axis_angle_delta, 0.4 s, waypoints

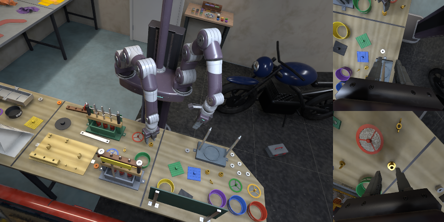R 352 86 69, 3 3 -100, -71 70 0, 40. L 287 322 273, -1 -17 -99, -100 -1 1, 36. Base. Camera 976 208 1132, -64 -6 -77, -25 96 13

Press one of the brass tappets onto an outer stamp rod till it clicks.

right position: -0.2 0.8 -2.1; rotation: -0.60 0.77 -0.23 2.2
left position: 0.0 0.0 0.0
base: 0.0 0.0 0.0
